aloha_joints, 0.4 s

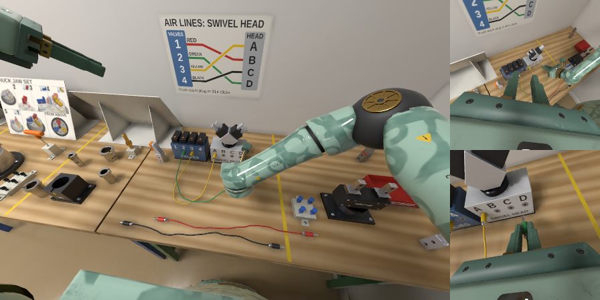R joints 103 -3 -131 101 -164 82 105, 502 13 966, 74 1 -67, 1 -100 0, 13. L joints 126 84 -85 115 -91 86 -29, 428 328 1332, 58 -49 -65, -65 -76 -1, 26. Torso joints 394. Base. Camera 129 12 1433, 70 10 -71, 14 -99 0
[2.207, 1.472, -1.478, 2.000, -1.593, 1.504, -0.513, 0.23, 1.794, -0.047, -2.289, 1.771, -2.861, 1.423, 1.841, 0.11, 0.394, 0.000, 0.000, 0.000]

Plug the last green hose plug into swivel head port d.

[2.205, 1.472, -1.479, 2.001, -1.592, 1.502, -0.512, 0.23, 1.779, -0.038, -2.282, 1.724, -2.848, 1.386, 1.815, 0.00, 0.395, 0.000, 0.000, 0.000]
